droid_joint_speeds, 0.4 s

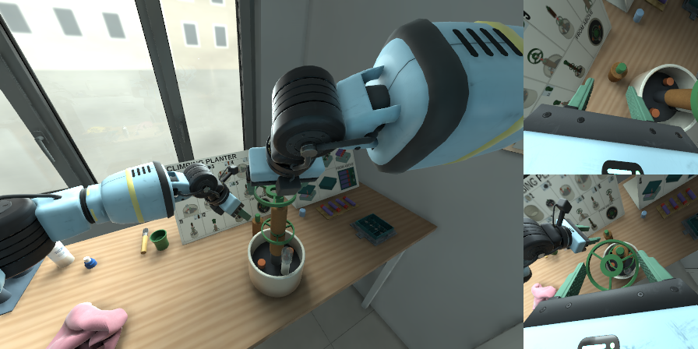R joints 148 22 -100 111 -93 76 83, 494 -28 352, 56 8 -83, 14 -99 0, 91. L joints 112 29 -95 83 -95 52 7, 637 70 150, 36 -41 -84, -75 -66 0, 58. Torso joints 434. Base. Camera 189 0 568, 86 0 -52, 0 -100 0

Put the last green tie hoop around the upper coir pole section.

[0.02, -0.01, -0.05, 0.01, 0.00, -0.05, 0.02, 0.26, 0.00, 0.00, 0.00, 0.00, 0.00, 0.00, 0.00, 0.47, -0.001, 0.000, 0.000, 0.000]
